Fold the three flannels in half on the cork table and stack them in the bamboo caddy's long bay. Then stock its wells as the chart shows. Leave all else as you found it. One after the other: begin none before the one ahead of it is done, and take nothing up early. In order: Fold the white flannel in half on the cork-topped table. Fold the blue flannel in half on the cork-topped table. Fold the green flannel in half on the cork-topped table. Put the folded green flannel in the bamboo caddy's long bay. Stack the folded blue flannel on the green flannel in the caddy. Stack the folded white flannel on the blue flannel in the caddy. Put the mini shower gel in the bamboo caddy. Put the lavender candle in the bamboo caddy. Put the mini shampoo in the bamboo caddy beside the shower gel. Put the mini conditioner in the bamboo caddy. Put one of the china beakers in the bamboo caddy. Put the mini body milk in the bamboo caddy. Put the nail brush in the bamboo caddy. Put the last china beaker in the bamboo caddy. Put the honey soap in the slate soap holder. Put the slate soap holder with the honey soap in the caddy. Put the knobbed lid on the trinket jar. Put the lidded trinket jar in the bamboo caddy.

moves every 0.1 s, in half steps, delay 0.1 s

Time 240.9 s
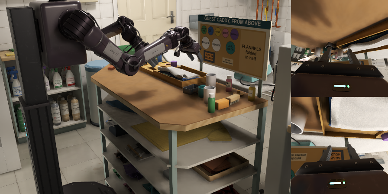C520 R570598669546577545430500572052e476580592 L512598649562576483526500597053e411571706

B498430501
B498430501
B498431501
B498433502
B498436502
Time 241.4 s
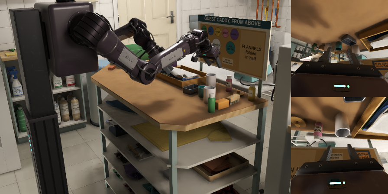C520 R590598633546577545430500571052e497580551 L531598612562576484525500597053e432571665

B498438502
B498441501
B498445501
B498450501
B498455501
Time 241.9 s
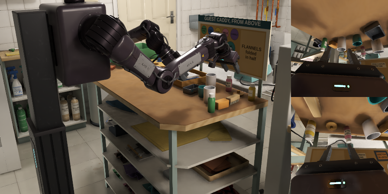C520 R604598605545577545430500571052e512580524 L546598585563576484524500597053e446571637

B499459501
B499464501
B499470501
B499476500
B500483500
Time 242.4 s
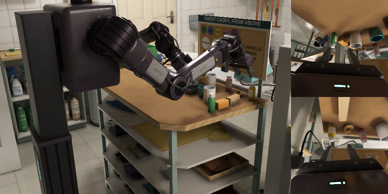C520 R612598589545577546429500571052e520580507 L555598568563576485524500597053e454571621

B500489500
B500495500
hold
hold
R498502498 L500502496
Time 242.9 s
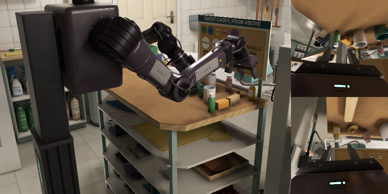C520 R614598587545577545429500571052e522580505 L556598566563576484524500597053e456571618

R502508496 L506508490
R506518494500502500500 L515516483500502500500
R508526492 L521524479500504500500
R510534494500504500500 L525532477
R512538499 L527536477500502500500
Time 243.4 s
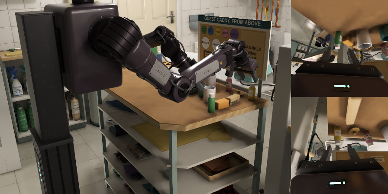C520 R616605586546577544431500572052e522580504 L561604562562576483526500597053e458573615

R512536503 L523536479500502500500
R512536505 L521534485500502500500
R512532507500502498500 L518532491
R510530508 L516530495
R508522508500500500500 L512524495
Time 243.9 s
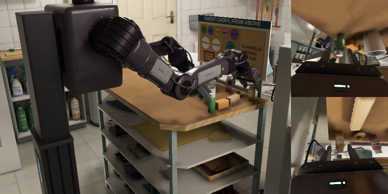C520 R620615589547577544432500573052e524578505 L567614559562577482527500596053e461576611

R504516506 L508518494
R504510502 L504512496
R502508500 L502508496
R500504500 L502504498
R498500500 L500502498
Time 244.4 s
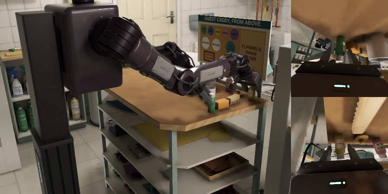C520 R621618590547577544431500573052e526575507 L569617558562577482527500596053e461576610

hold
hold
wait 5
R496498498500500500497 L500498500500500500497
hold
L500498500
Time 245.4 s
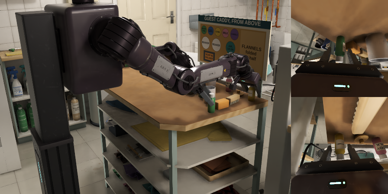C520 R621619590547577544431500573052e526575507 L569618559562577482527500596053e461576610

L500498500500500500497
R496496498500500500497
L498498498502500500497
R498498498500500500497
R498498498 L498498498500500500497
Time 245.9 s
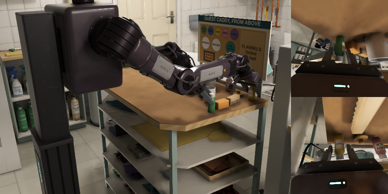C520 R621619591547577544431500573043e526574507 L569617559562577483527500596044e462576610

R496496498502500498497
R496498498 L498500498500500500497
R496498498500500500497
L498498498500500500497
R498498496500500500497 L498498500
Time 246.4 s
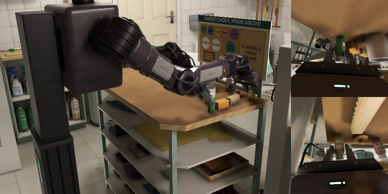C520 R621618591547577544431500573037e526575507 L569618559562577483527500596035e462576610

L498498500500500498497
R498498496500500500497
L498498498500500500497
R498498498500500500497 L498498498
L498498498500500500497
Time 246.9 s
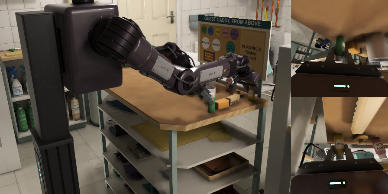C520 R621618591547577544431500573030e526575507 L569618559562577482527500596030e461576610

R496498498500500500497
R496498498500500500497 L498498500500500500497
R496498498500500500497
L498498498500500500497
R496498498500500500497
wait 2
R496494498 L500496500
R498492498 L500492500
R498486496 L498488498
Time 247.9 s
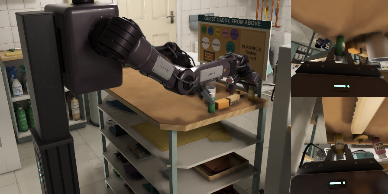C520 R621618591547577544431500573030e526574507 L569617559562577482527500596030e461576610

R496480496 L496482498
R496476496 L496476500
R496470496 L496470502
R492466494 L496464504
R490462494 L494458508
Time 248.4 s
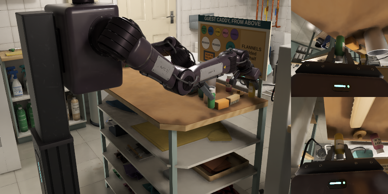C520 R620612590547577544431500573030e526575507 L569610559562577482527500596030e463575611

R490458492 L492452510
R488458491 L491452514
R486460489 L495452518500498500500
R484460489 L497456526500492500500e509476512
R483462487 L504462540500486500500
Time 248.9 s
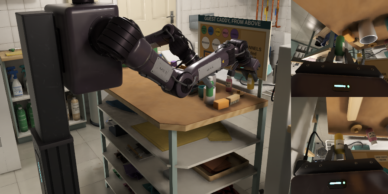C520 R618601588547577544431500573030e524577506 L568598564562577484525500597030e465570613

R481466487 L510470552500480500500
R479470485 L515474565500474500500
R477470485 L517478571502470500500
R477474485 L519480569502470500500
R481478487 L519482565500470500500
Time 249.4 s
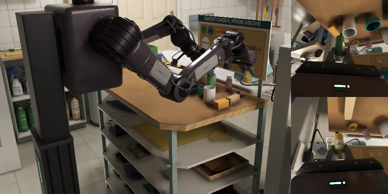C520 R613593585547577544431500573030e522580504 L572592580564577498503500600030e466566615

R486484491 L521486561500470500500
R492490494 L522490555500470500500
L522494549500470500500
L524496545502470500500
L522500545502470500500
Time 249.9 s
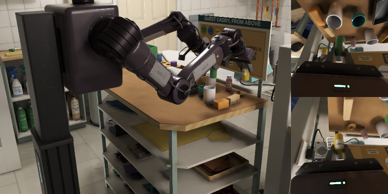C520 R610591584547577544431500573030e521582503 L579590598561577518472500596030e471561614

L522498545500468498500
R496496498 L522498547500468498500
L522496545502470500500
L520496545502470500500
L520496543500472500500
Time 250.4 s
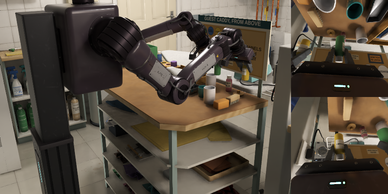C520 R610591584547577544431500573030e521582503 L586590611553577535445500584030e478557609

L518496539500474500500
R498498498 L514498535500476498500
L509498522500484498500
L503496512500490500500
L500496504
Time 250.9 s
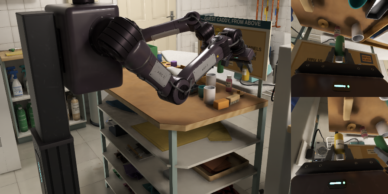C520 R610591584547577544431500573030e521582503 L590590619546577544431500572030e483553605

hold
L496498498
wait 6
B500501500
B500504500
L494498498 B500510500
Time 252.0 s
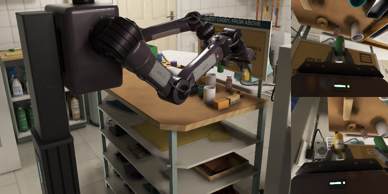C520 R610591584547577544431500573030e521582504 L590590620546577545430500572030e482553606

L494498500 B501517500
B501522500
B501527500
B501532500
B501537500
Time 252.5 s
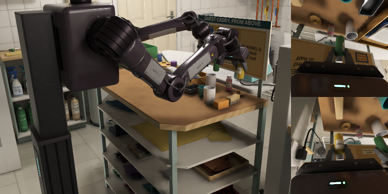C520 R605591594547577544431500573030e515582515 L585590630546577545430500572030e476553617

B502541500
B502545500
B502549500
B502553500
B502557500
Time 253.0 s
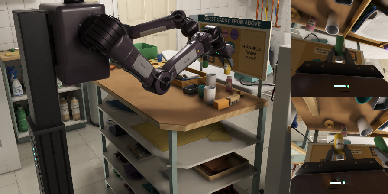C520 R594591616547577544431500573030e503582538 L573590651546577545430500572030e464553640

B502560500
B502562500
B502563500
B502565500
B503566500
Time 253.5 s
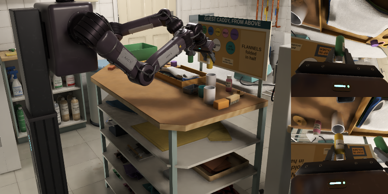C520 R579591643547577544431500573030e490582562 L559590678546577545430500572030e451553664

B503567499
B503568500
B502568500
B502567500
B502565500
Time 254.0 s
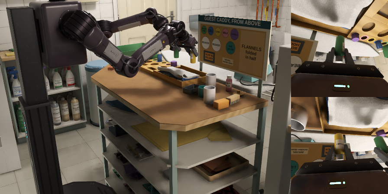C520 R560591679547577544432500573030e469582602 L540590715546577544431500572030e431553704

B502564500
B502562500
B503560500
B503557500
B502554500
